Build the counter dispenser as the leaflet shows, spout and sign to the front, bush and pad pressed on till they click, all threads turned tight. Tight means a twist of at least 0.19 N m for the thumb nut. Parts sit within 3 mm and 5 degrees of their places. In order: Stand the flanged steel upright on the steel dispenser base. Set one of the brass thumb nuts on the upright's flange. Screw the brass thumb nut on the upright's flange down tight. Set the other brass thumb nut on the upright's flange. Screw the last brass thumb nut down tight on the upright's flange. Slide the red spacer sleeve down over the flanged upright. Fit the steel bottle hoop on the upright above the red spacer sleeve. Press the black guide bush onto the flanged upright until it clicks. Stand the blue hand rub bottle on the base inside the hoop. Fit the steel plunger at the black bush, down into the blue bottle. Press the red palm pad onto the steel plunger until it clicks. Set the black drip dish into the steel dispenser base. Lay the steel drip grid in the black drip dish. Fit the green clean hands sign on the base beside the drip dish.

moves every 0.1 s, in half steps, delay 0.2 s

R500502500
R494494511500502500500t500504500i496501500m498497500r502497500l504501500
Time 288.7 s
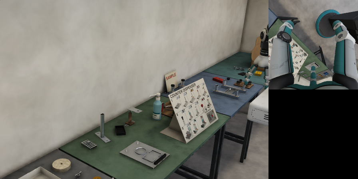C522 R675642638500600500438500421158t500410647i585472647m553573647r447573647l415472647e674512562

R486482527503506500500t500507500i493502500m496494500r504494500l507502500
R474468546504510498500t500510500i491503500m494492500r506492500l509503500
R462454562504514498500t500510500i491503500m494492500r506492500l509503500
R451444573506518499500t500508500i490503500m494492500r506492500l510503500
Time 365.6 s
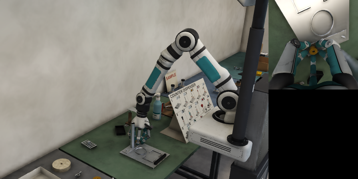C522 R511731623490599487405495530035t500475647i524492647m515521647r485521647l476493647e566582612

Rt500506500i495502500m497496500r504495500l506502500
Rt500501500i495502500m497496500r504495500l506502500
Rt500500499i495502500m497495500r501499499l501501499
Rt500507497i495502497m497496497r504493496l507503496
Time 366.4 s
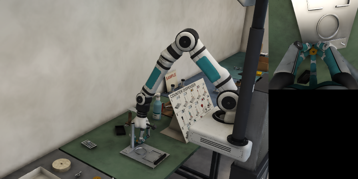C522 R511731622490599487401492513022t500481647i516495646m510515646r489516647l483494647e566582612

Ri478508485r515476482
Rm485480484r514476483
R503500500500500500500t500518490i480509487m486482486r513478485l523507486
Rt500508496i491504495m493491494r506490494l511503494
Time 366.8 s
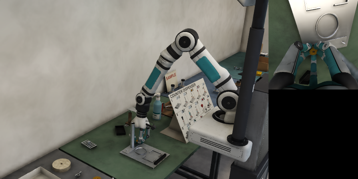C522 R511732622491599487402494518020t500481647i515494646m511514646r491516647l483495646e566582612

Rt500499500i499500500m500500501r500499500l501500500
Ri501500500m500501500r500501500l499500500
Rt500499500m500501500r500501500
R503502500t500498500i500500499m500500499r500501499l500500499
Rt500497500i501500499m501501499r499501499l499499499
Rt500495500i505498499m503504499r496504499l495498499
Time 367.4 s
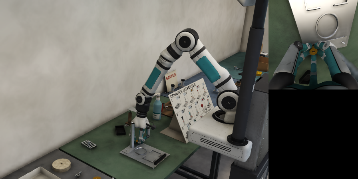C522 R511731622491599487402494518024t500480647i518493647m512516647r490517648l481494647e566582612

Rt500494500i508498500m505507500r494506500l493497500
Ri506499501m504505500r495504500
Rm501502500r498501500l497499500
hold
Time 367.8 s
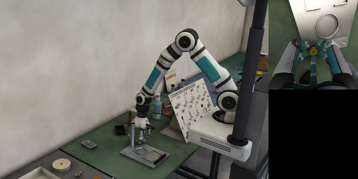C522 R511732622491599487402494518036t500474647i523492646m515521646r486522647l476492646e566582612

Ri501500500
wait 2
R500500500502494501500t500504499i498501500m499499500r501498500l501501500
R500500500500490503500t500506499i496502500m498497500r503496500l504501500
R500500500500492503500i495502500
R502498501t500505500i495501500m498497500r503496500l504501500
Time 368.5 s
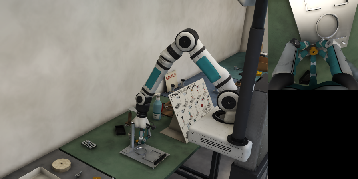C522 R511731622491599487402493516037t500474647i525492646m515521646r485521647l475492646e566582611

Rt500504500i495501500m498497500r503496500l504502500
Rt500504500i495501500m498497500r503496500l504502500
Ri495502500m498497500r503495500l504502500
Rt500499500i499500500m498497500r500499500l505501500
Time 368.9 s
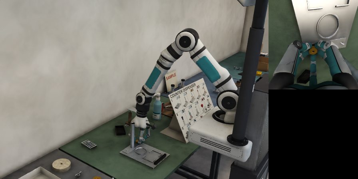C522 R511731622490599487401492513026t500481646i519494647m513518646r488517647l479493646e566582611

Rm497496500l500499500
Rt500502499i497501498m500500499r502497498l502500499
R500502500500506500500t500509496i487505494m494492495r508489494l511504494
R500502500498514499500t500515493i479507488m489485489r513482488l520507489
R500502500498516499500
